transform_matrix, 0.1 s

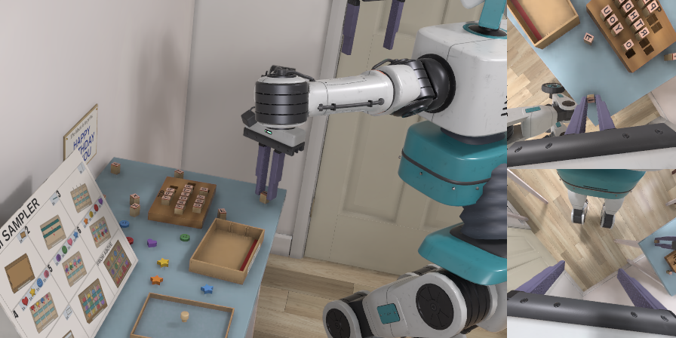R 372 20 295, 0 0 -100, 0 100 0, 128. L 269 363 26, 0 0 -100, 96 29 0, 20. Base. Camera -838 1317 817, 69 -57 -45, -58 -80 12
right matrix: -1.000 0.000 0.000 0.372 0.000 1.000 0.001 0.020 0.000 0.001 -1.000 0.295; gripper: 0.128
left matrix: -0.289 0.957 0.001 0.269 0.957 0.289 -0.003 0.363 -0.003 0.000 -1.000 0.026; gripper: 0.020
base: 0.000 0.000 0.000

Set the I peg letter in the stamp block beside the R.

right matrix: -1.000 0.000 0.000 0.372 0.000 1.000 0.001 0.020 0.000 0.001 -1.000 0.294
left matrix: -0.289 0.957 0.002 0.269 0.957 0.289 -0.003 0.363 -0.003 0.001 -1.000 0.026; gripper: 0.000
